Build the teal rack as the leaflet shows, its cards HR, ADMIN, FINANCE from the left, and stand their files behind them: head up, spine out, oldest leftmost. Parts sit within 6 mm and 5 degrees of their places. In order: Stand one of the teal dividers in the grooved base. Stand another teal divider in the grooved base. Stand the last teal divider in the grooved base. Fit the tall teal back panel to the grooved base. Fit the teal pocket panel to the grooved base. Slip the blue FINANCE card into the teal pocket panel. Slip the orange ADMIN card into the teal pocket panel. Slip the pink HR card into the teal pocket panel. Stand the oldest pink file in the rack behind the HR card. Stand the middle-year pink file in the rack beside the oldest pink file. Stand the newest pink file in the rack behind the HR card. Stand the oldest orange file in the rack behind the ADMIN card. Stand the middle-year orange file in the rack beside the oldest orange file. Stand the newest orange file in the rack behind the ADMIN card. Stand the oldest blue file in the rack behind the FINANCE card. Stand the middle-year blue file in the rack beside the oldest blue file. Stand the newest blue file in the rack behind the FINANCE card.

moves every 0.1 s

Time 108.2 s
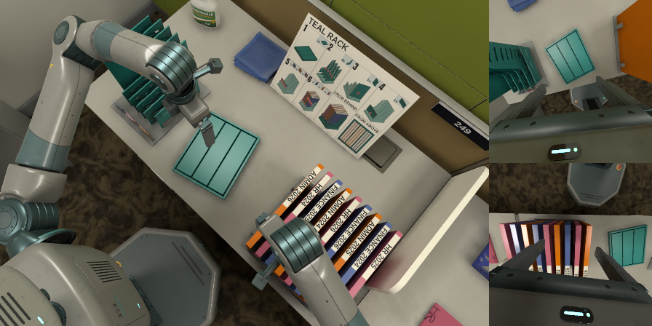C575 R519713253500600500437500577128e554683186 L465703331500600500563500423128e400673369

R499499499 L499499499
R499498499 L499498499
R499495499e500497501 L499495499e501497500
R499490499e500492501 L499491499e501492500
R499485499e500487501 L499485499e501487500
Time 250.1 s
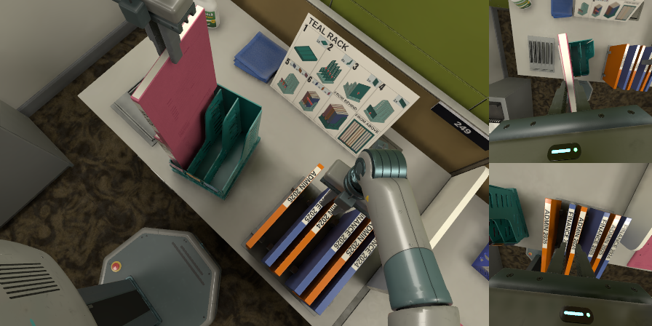C575 R552713278488599488576501435024e551619203 L463640340500600500587500451018e385589370

R517540493489507508500
R510533495
R505523496
R501513497
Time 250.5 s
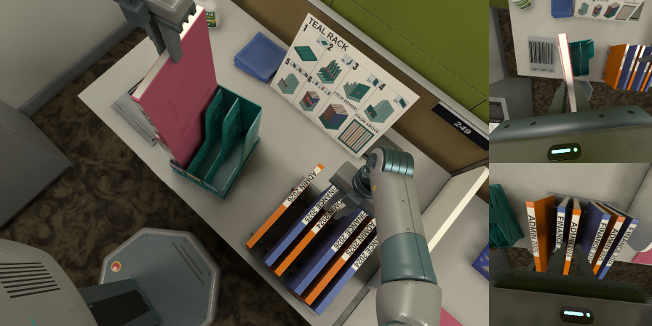C575 R556723277482596481573500431024e548628211 L463640340500600500587500451018e385589370

hold
hold
R499499499500500500500
hold
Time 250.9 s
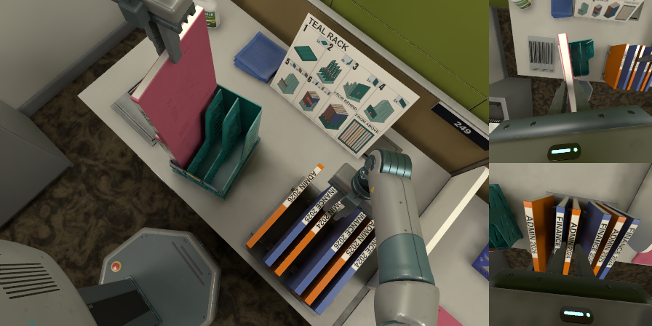C575 R556724276483597481573500432024e548629211 L463640340500600500587500451018e385589370

hold
hold
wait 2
L500497497
hold
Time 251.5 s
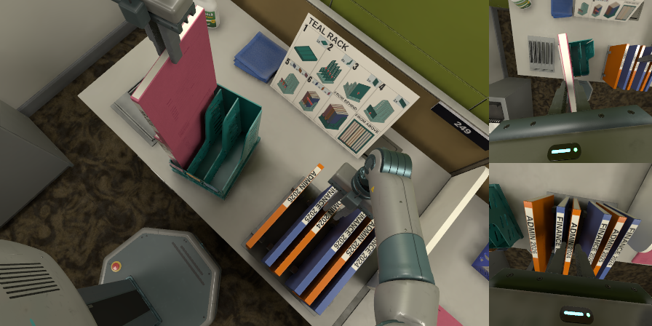C575 R556724276482596481573500431024e548629211 L463640340500600500587500451018e385589370

hold
R500499498 L500497498
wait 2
R500505499 L499499499
R500512499 L498502500
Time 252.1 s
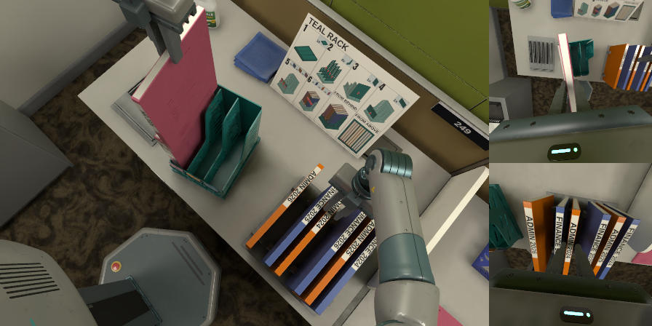C575 R556725276482597481573500431024e548629211 L463640340500600500587500451018e386589370

R499524499 L498509500
R499533499 L499518499
R499532499 L500533499
R500524499 L501548499
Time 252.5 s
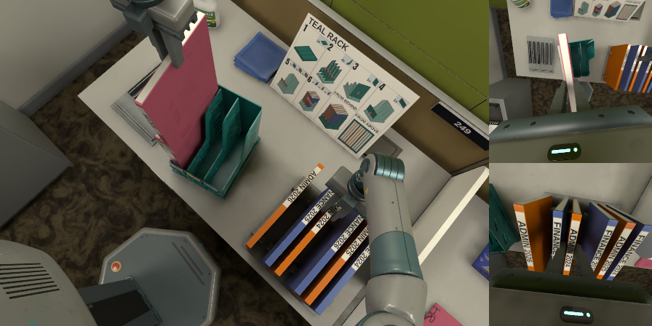C575 R556733276482596480573500432024e546635213 L463644340500600500587500451018e385592371

R500514499 L502559498500500501500e506530506
L502565498500500502500e509532505
L502566498e510533504
R499499498 L503567497500500502500e512534503
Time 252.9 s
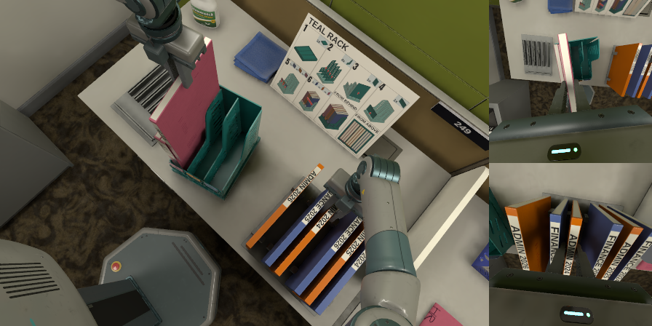C575 R556738277482596481573500431024e546638214 L464668340500600501587501451018e386603373

L503567497501500502500e513534502
L503566496e516533500
L502561496501500502500
L502554497
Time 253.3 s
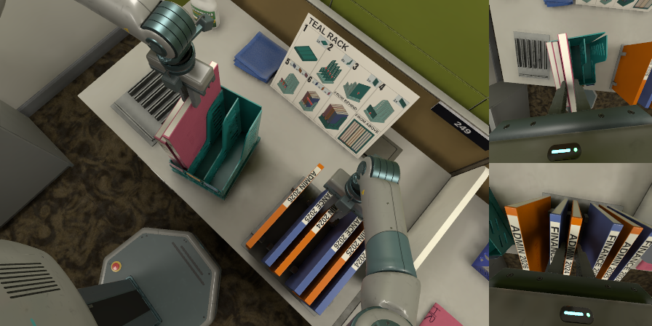C575 R556738276482597481573500431024e546638214 L466691340498600502587502451018e390614374

L500545497
L499537498
L497527499
L497518500499500500500
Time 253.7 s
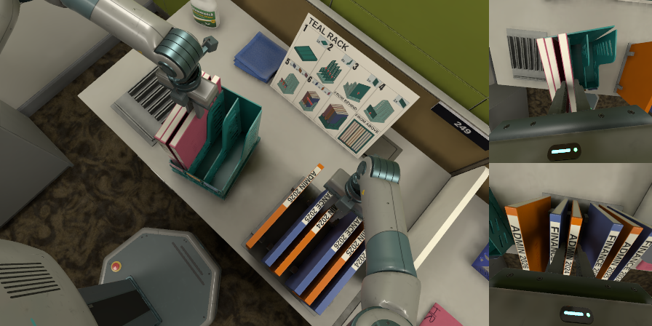C575 R556738276482597481573500431024e546638214 L466705339497600502587503451018e392622373

L497509500
hold
hold
hold
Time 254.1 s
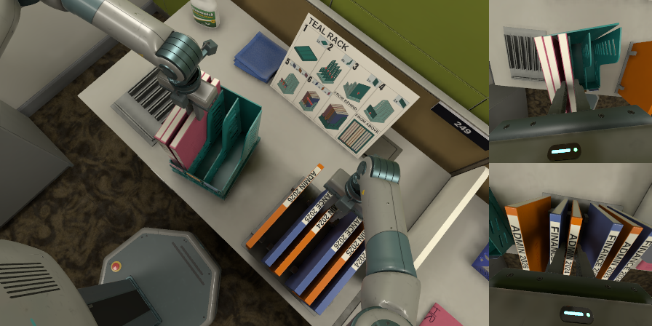C575 R556738276482597481573500431024e546638214 L465708340498600501587503451018e391623373

R499499499501500500476 L499499499501500499514
L499499499501500499504
L499499499500500500500
hold
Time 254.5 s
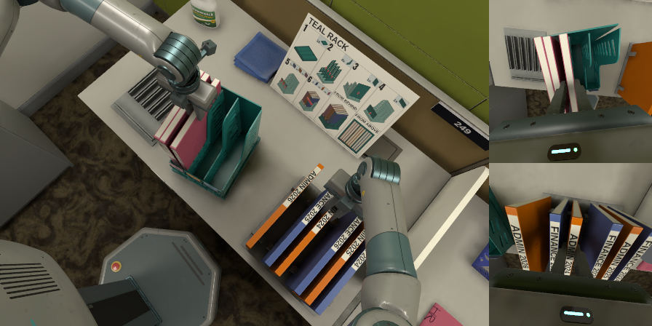C575 R556738276482597481573500431018e546638214 L465708340498600502587502451022e391623373

hold
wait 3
L499500499
hold
hold
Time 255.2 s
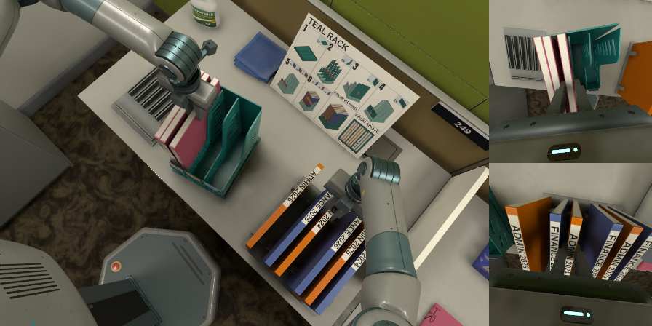C575 R556738276482597481573500432018e546638214 L465708340498600501587502451022e391624373

hold
R499491498 L499491499
R499481498 L501482499
R498462497504500497500 L507467498499499500500
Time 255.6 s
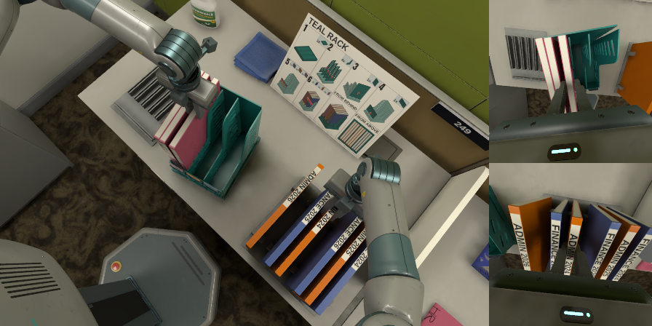C575 R556736277483597482573500432018e547636212 L465706340498600501587502451022e391623373

R497446496507501494500 L514456496497497501500
R496433495510500490500e515451463 L524447495495495502500e524473494
R495429493511500489500e513450460 L530444494494494503500e520480496
R494427493512500489500e509452460 L535442493494493503500e535472490
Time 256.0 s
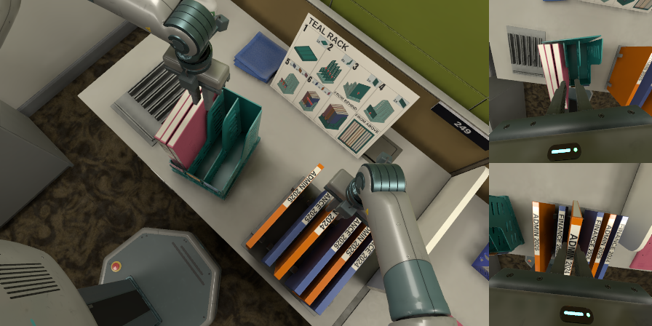C575 R555714275496600495573500431018e552622199 L474688339496600495590501456022e396615372

R494428494513500489500e506456461 L536443493493493503500e536473488
R494427495513500489500e503459462 L537442493493493503500
R494428494512500489500e500461467 L536442494493493503500
R494427494511500489500e498464469 L536442494493492502500
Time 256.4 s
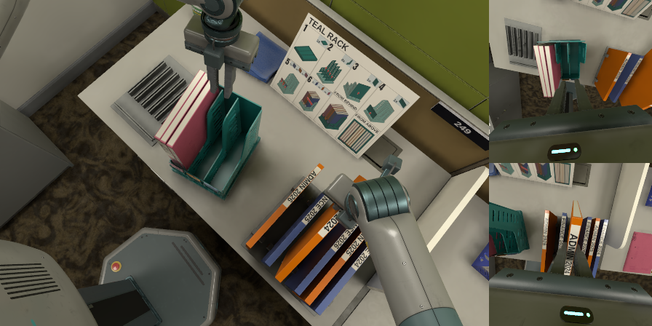C575 R554691274510599511573500431018e554607185 L486669337493599487593502463022e407606368

R495427495511500490500e496465471 L535442494493492502500
R495427495511500490500e495468472 L535442493492492501500
R495427496511500490500e494470473 L536442494492493501500
R494427495511500490500e492470476 L536443493493493501500
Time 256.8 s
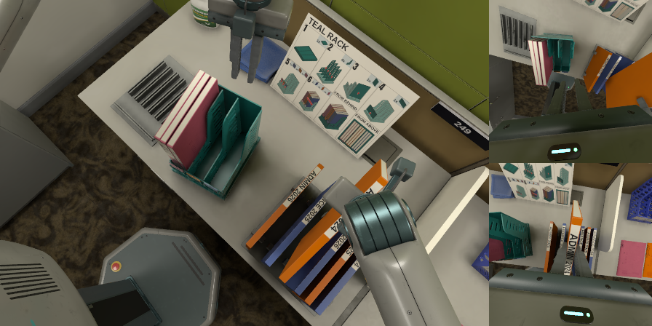C575 R553667272522595523572500431018e552595174 L499650335492597477596501472022e418598362

R494428496511500490500e492473476 L536443494493493501500
R491434499511498491500e492476481 L533446494493493501500
R486444504511496491500e493481486 L530452494494494501500
R475463515512492492500e496490496 L522468493495495500500
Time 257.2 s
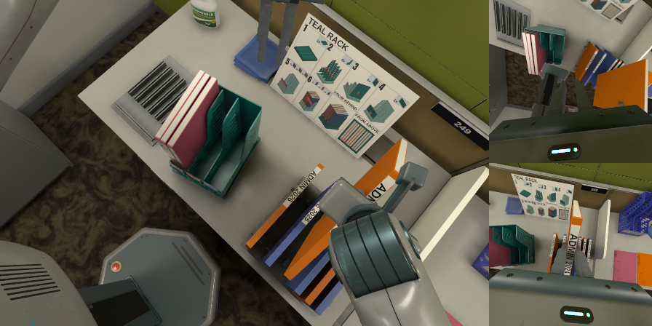C575 R550647273532588536574501433018e549587166 L511633333493595469598501479022e431590353

R465481526513488492500e500499505 L514485493497496500500
R456496534513484493500e503507514 L506500494
R451502539513482493500e505511520 L501508495
R448505540513481494500e505514524 L498508497
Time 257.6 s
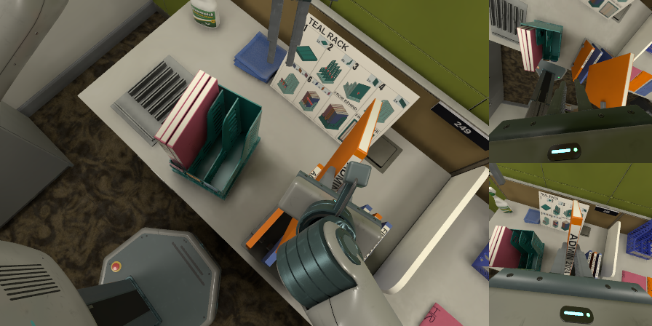C575 R537645284531578555585503448018e550587169 L514632331493594467598500482022e435589349

R447506540513481493500e505515528
R446506539513481493500e505519531
R447506538513481493500e505522533
R451505535512482494500e505525530 L498499499
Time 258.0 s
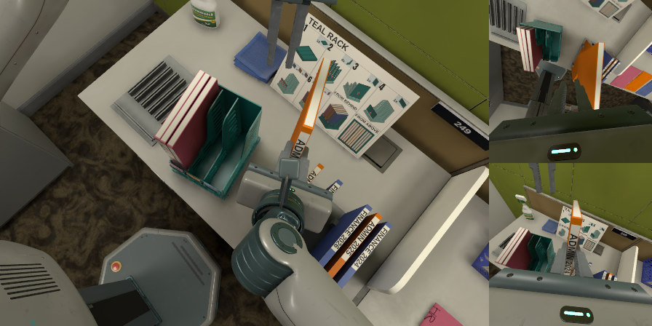C575 R520648297523566572595502467018e552593178 L513633331494594467598500482022e434590350

R456504531511484495500e503523528
R466503523508488496500
R477501515506492497500
R486500508
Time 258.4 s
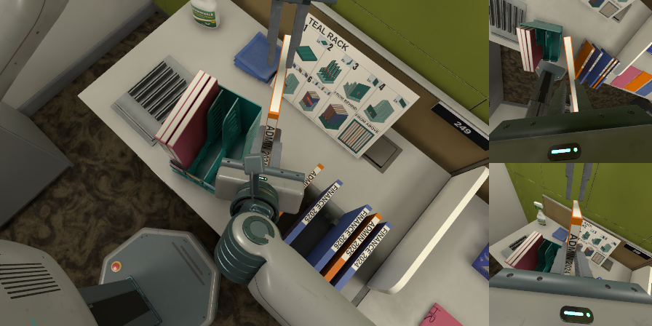C575 R510649305516559579598500480018e552599186 L513633331494594467598500482022e434590350

R493498503
hold
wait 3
R499498499502500500500
R498498500
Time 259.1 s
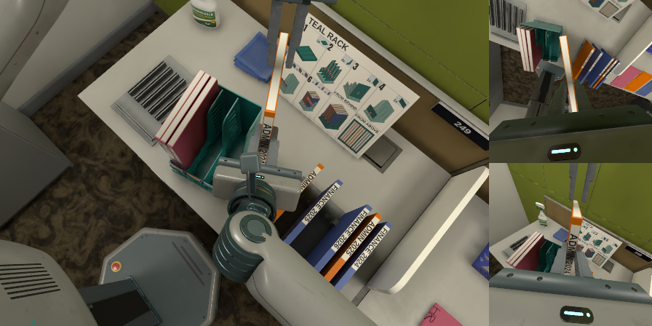C575 R509650306515558580598500481018e552600188 L513633331494594467598500482022e434590350

L497499499
hold
hold
L498499500
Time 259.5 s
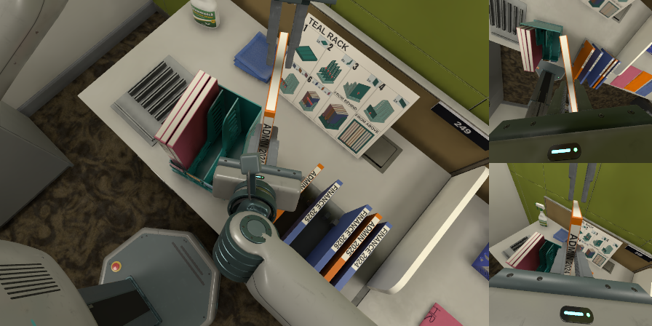C575 R509650306515558580598500481018e552600188 L513633331494594467598500482022e434590350

hold
hold
L498506497500500500508
L497513494
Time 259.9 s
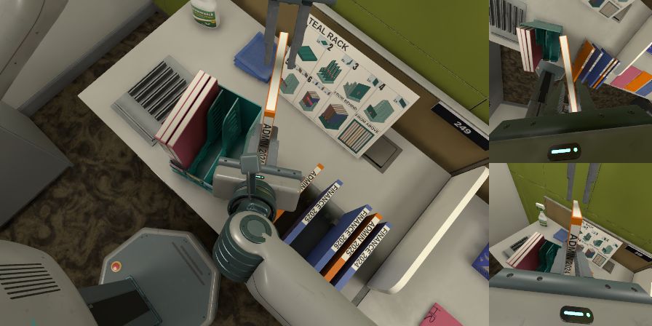C575 R509650306515558580598500481018e552600188 L513634331494594467598500482030e434590350

L497517493
L497515494
R499497500502500499500 L498510496
hold
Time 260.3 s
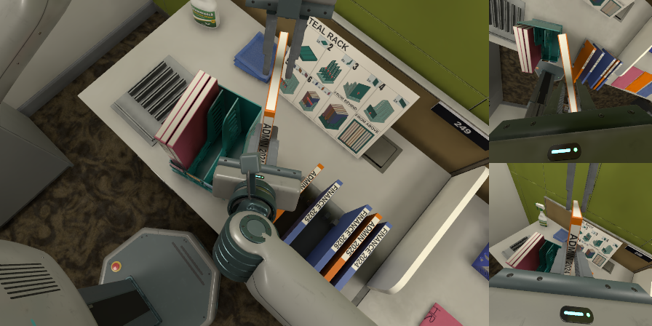C575 R509650306515557581598500481018e552600188 L513639330494594467598500482030e433593352

L498501498
L498499498
hold
hold
L498499499500500500470
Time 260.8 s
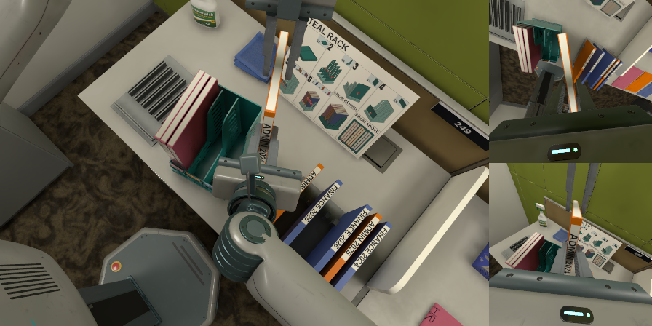C575 R509650306515557581598500481018e553601188 L513639329494594467598500482030e433593352

hold
R498498499
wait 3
R498498499500500500515
R498498499500500500506
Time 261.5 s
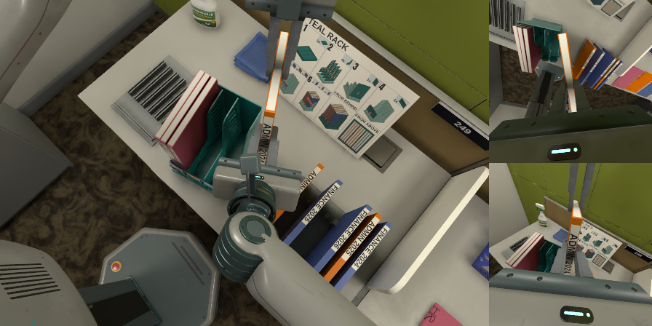C575 R509650306515557580598500481018e553601188 L513639329493594466598500482018e433593352

hold
hold
hold
L498498499
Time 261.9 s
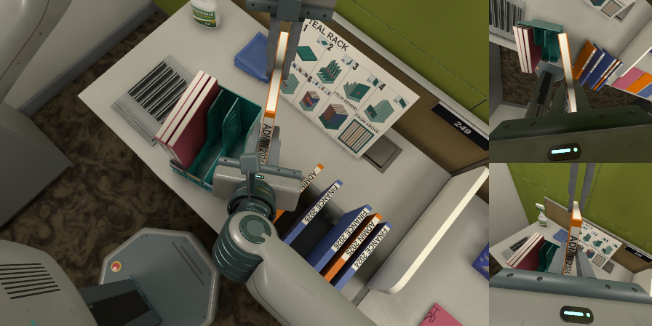C575 R509649306515557581598500481024e552600188 L513640330494594467598500482018e433593352

hold
hold
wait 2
R498497496
R497493490
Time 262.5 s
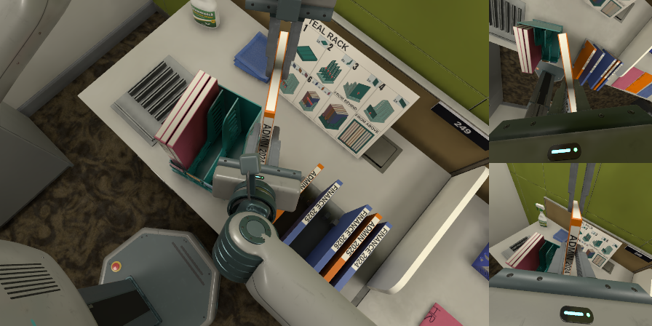C575 R509649306515557581598500481024e552600187 L513640329494594467598500482018e433593352

R495485479
R493476467e498481472
R494476463499500500500 L496495499499501500500
R499484466497501501500 L492490499501502500500
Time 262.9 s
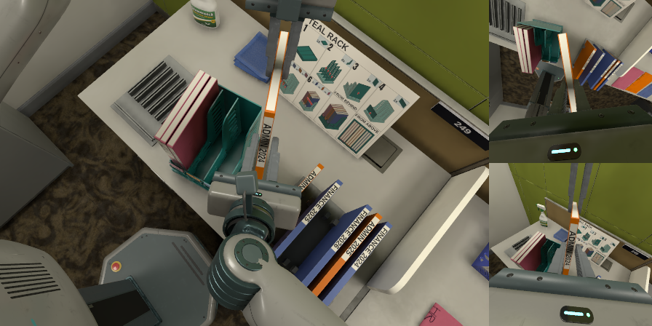C575 R507644299515557581598500481024e552595180 L513640330494594467598500482018e433593352

R509502472493503502500 L483482500503505499500
R522521478488506503500e499495483 L473471503507507498500
R533536481483508504500 L463466505508509497500
R538544481480509505500 L456468505509510497500e465471510
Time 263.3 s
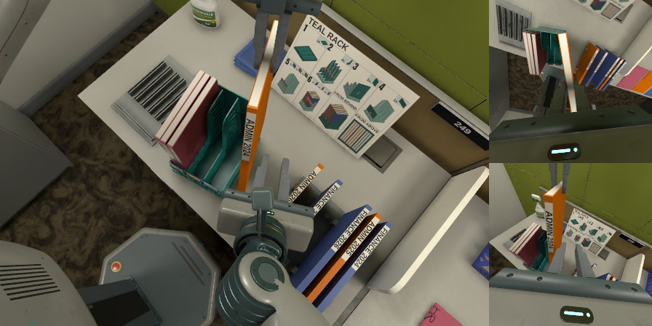C575 R513648289517566573597501476024e552593173 L506632330493597475597500475018e427588354

R541547480479510506500 L450477504510511497500e458471512
R542549479479510506500 L445488504510512496500e452479516
R543549478479510507500 L444502504511512496500e450492520
R542550478479510507500 L446517504510512496500e452504521
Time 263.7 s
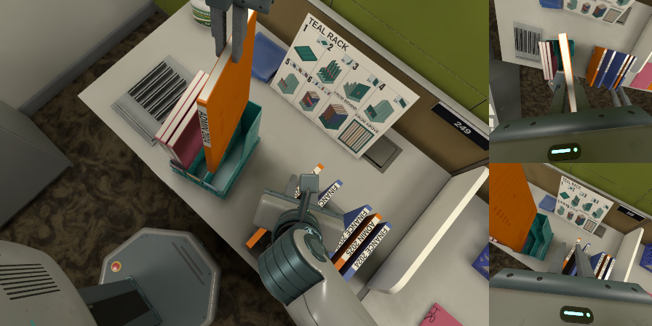C575 R528664282519583553594501465024e552595171 L489628332496599489592499462018e411580360

R542549478480510508500 L452527505509511496500
R542549479480510508500 L459529506507509497500
R542548478480511509500 L468524506505506498500
R541547478481510510500 L477516504
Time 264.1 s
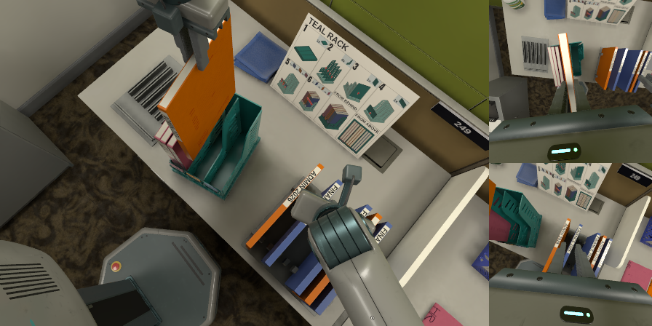C575 R542681275515594530589501454024e553599174 L475637334501600500588499452018e397583366

R540547477481510510500e503519521 L485508503501502500500
R540546477482510511500e502519526
R540546478482510511500
R540545479482510512500
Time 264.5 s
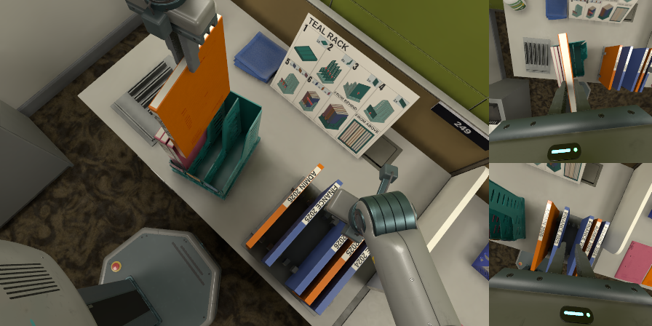C575 R556697268504600507583501444024e554606181 L471640335500600500587500450018e393585367

R539545479483510512500
R538545479483510512500
R534544481485509511500
R528542484488508509500
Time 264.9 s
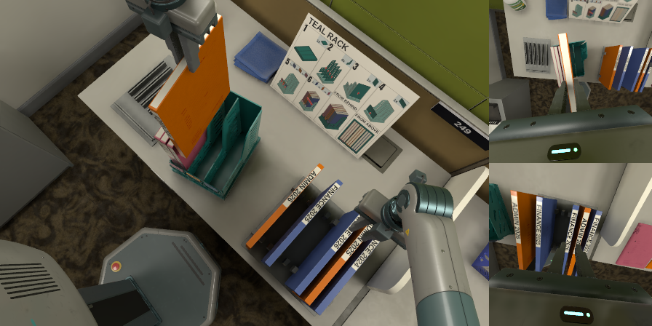C575 R569713262488599488576501435024e553617193 L471640335500600500587500450018e393585367

R519536488491505506500
R510528493
R503518496
hold
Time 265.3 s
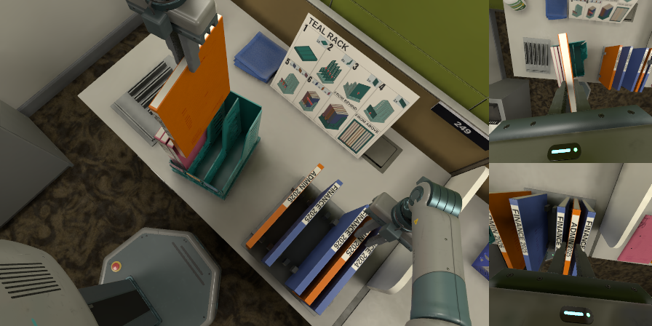C575 R575723259482596481573500432024e552626200 L472640335500600500587500450018e393585367

hold
hold
L499498499
hold
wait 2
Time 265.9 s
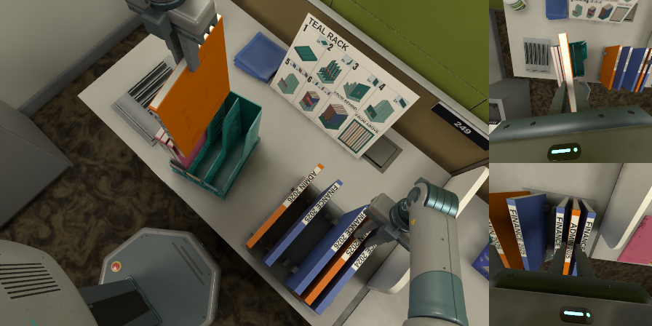C575 R575724259482597481573500432024e552626200 L471640335500600500587500450018e393585367

hold
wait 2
R499505499500501500500 L499506499
R499512499 L499516499
R499525499 L498534499500499501500
